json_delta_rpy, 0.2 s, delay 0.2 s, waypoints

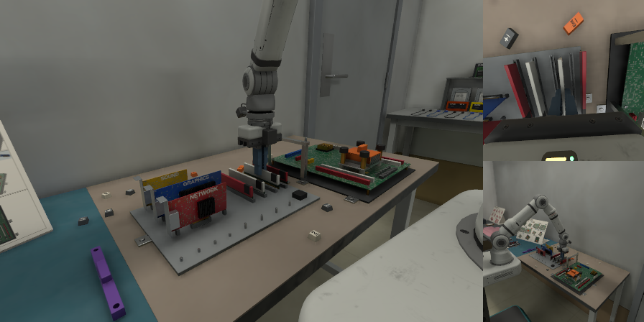R 577 -90 38, 0 1 -100, 9 -100 -1, 6. Base. Camera 83 274 268, 81 -50 -32, -54 -84 -3

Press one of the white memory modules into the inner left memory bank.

{"arm": {"position": {"x": -27.0, "y": -42.5, "z": 67.2}, "rotation": {"roll": -0.2, "pitch": -0.1, "yaw": 0.3}, "grip": 0.00}, "base": {"forward": 0.7, "left": 0.0, "turn_left": 0.0}}
